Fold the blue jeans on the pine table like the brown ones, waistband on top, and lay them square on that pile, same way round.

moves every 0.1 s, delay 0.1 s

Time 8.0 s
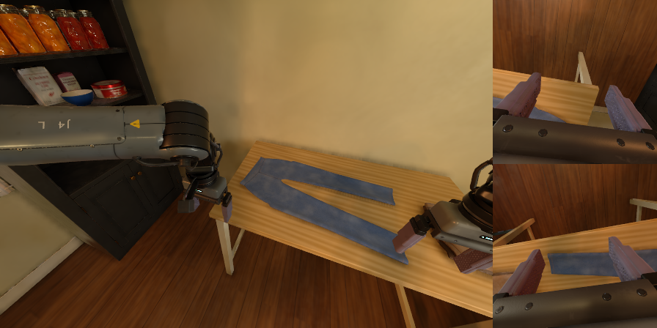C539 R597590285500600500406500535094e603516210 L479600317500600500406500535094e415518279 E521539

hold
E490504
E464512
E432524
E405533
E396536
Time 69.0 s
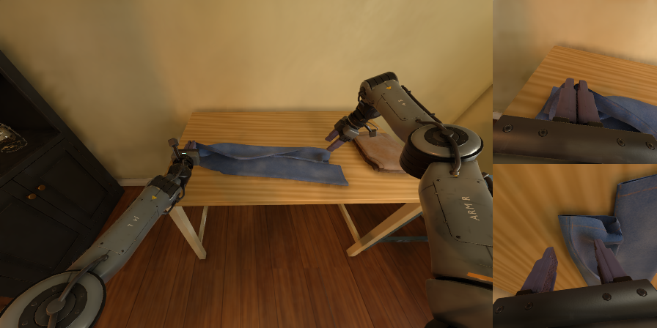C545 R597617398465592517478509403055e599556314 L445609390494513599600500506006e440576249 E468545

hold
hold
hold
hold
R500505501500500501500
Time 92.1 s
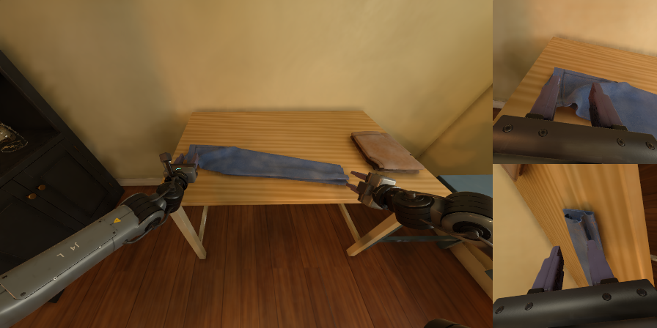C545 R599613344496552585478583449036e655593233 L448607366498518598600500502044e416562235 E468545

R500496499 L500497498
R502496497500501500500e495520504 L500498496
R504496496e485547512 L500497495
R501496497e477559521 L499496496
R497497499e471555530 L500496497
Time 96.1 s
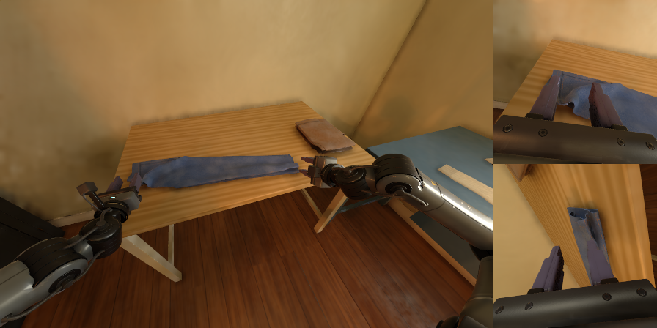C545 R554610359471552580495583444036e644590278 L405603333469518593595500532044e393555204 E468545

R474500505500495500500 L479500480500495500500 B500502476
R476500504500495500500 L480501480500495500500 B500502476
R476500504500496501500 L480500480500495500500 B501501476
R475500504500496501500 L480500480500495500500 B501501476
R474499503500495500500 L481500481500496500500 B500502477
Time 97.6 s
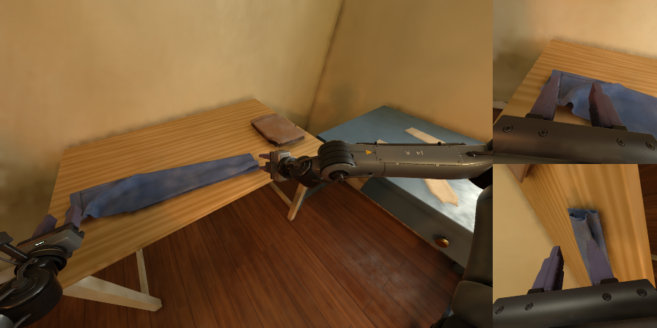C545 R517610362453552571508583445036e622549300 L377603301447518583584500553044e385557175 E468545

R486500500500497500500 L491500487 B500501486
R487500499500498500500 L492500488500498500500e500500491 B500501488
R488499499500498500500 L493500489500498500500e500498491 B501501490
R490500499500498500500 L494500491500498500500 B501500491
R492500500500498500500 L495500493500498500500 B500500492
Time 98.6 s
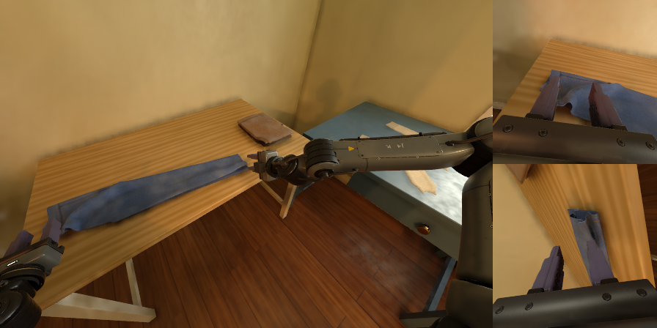C545 R507610362448552568511583445036e614546304 L372603292443517580581500558044e385558167 E468545

hold
hold
hold
hold
E503500
E521500
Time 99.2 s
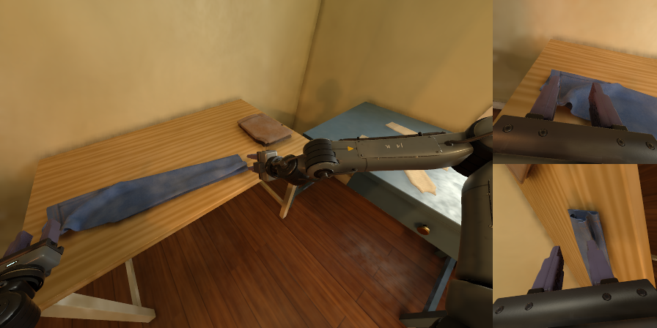C545 R507610362449552568511583445036e614546304 L372603293443518580581500558044e385558167 E468545

E551500
E582500
E602500
E603500
E584500
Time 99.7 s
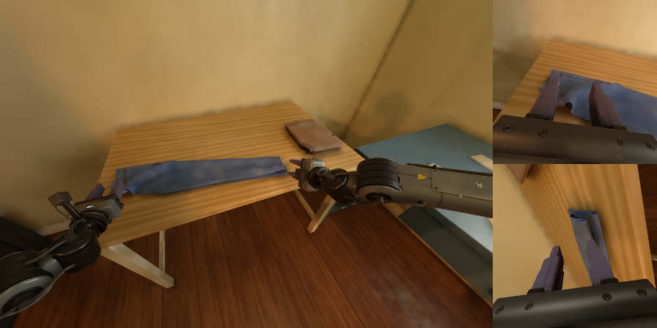C545 R561610349480552583488583445036e636546254 L409603340479518596598500521044e371558220 E492545

E552500
hold
hold
hold
hold
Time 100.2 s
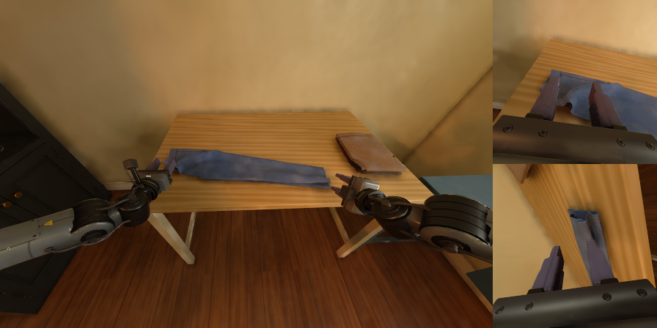C545 R582610337495552585478583448036e638546230 L431603355497518598600500503044e372558244 E502545

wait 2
L499501500500498496500e499506500
L499501500499497492500e496513498
L498502499499495488500
L497503499499493485500e497514499
L497503500498493484500
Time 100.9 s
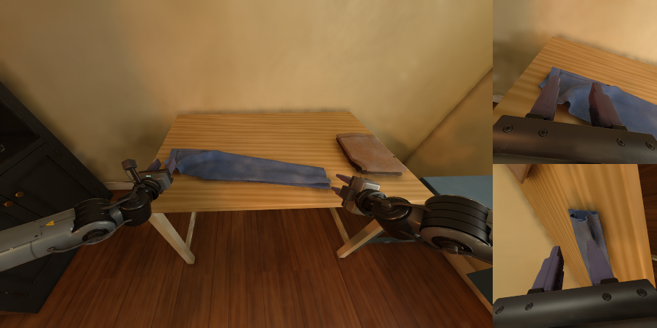C545 R582610337495552585478583448036e638546230 L430604355494519598599486509044e370564244 E502545

L497503500498493484500
L498502500499493484500
L498503499498493483500
L497503499498493483500
L497504499498493484500
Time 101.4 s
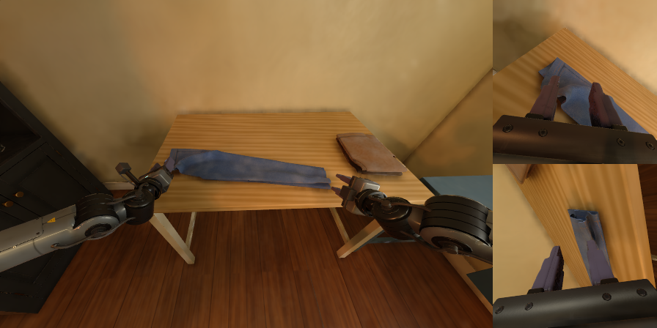C545 R582610337495552585478583448036e638546230 L429606355488525596587456523044e371567244 E502545

L498504500498493484500
L498503500498493484500
L498503499498493484500
L498504499499493484500e503502503
L498504500499493484500e503500504
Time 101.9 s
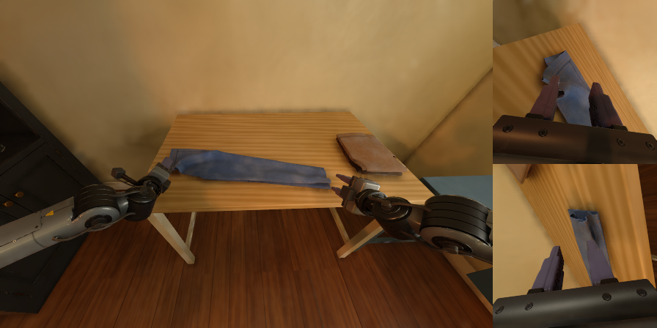C545 R582610337495552585478583448036e638546230 L427608354484532593566433535044e372569246 E502545

L498504500498494483500
L498506501498493483500
L496510502498493484500
L496512503498493484500
L495512504498493484500
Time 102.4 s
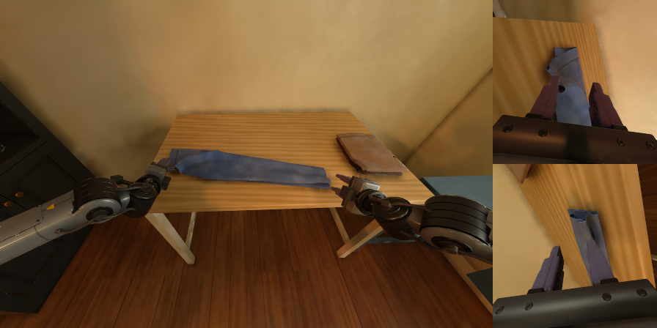C545 R582610337495552585478583448036e638546230 L426612355484540590537418543044e372572248 E502545

L496513504498493484500
L496513504499493484500
L496514504499493484500
L495512504498494484500
L496510503498495487500
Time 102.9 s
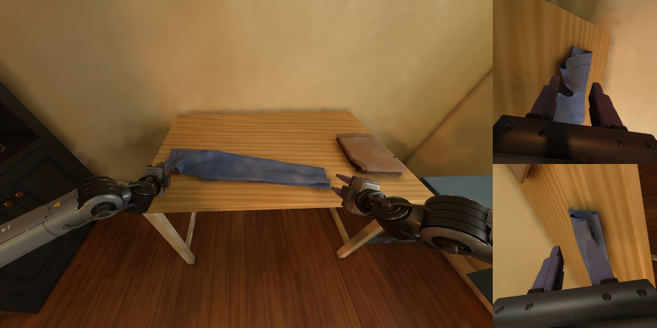C545 R582610337495552585478583448036e638546230 L423619357485548587504413549044e373575248 E502545

L498506502499496492500
L499503501500498496500
hold
hold
hold
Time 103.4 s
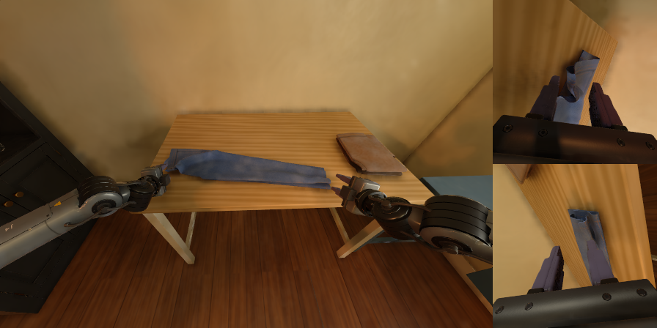C545 R582610337495552585478583448036e638546230 L422621358487550586492413549044e373576248 E502545

L500502503
L500505506e502499504
L500508508e503499505
L500508510
L500507512
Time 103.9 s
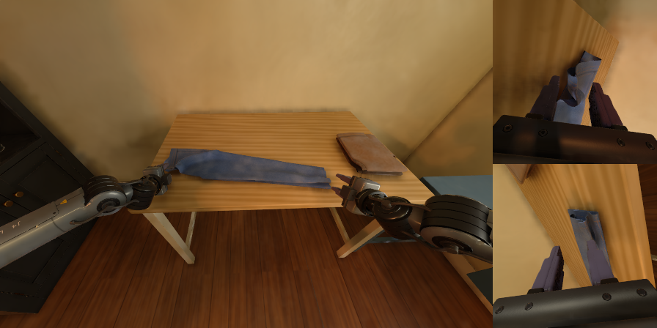C545 R582610337495552585478583448036e638546230 L422624361487550586492413549044e374576250 E502545

L499504513
L499501514
L498501514
L499500514
L499500514
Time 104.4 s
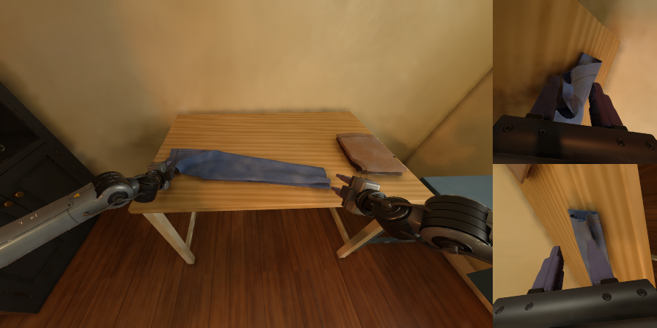C545 R582610337495552585478583448036e638546230 L422625369487550586492413549044e377577254 E502545

L499500511
L500500507
L500500504
hold
hold
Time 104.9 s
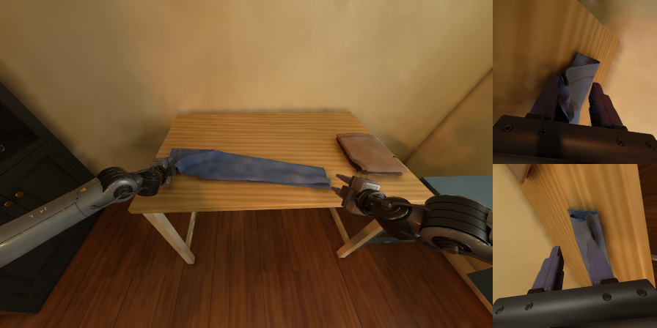C545 R582610337495552585478583448036e638546230 L421625373487550586492413549044e379577256 E502545

hold
L499500500500500500496
hold
L500500500
hold
L500500500500500500496
hold
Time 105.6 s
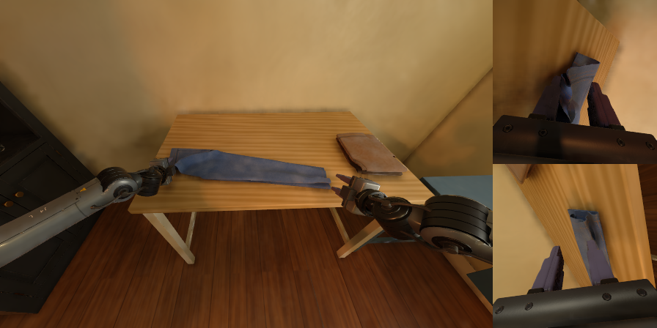C545 R582610337495552585478583448036e638546230 L421625373487550586492413549036e379577256 E502545

L500500500500500500496
hold
L500501500500500500497
hold
L500500500500500500496
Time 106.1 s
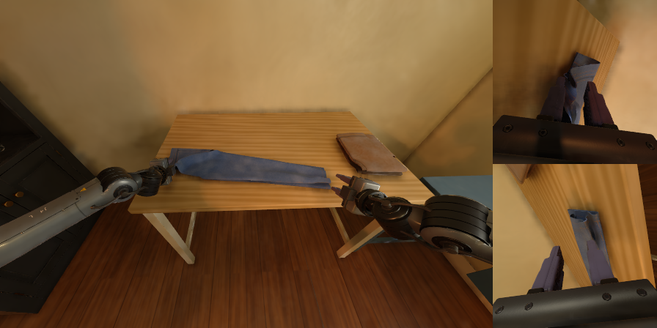C545 R582610337495552585478583448036e638546230 L421625373487550586492413549029e379577256 E502545

hold
L500500500500500500497
hold
L500500500500500500496
L500500500
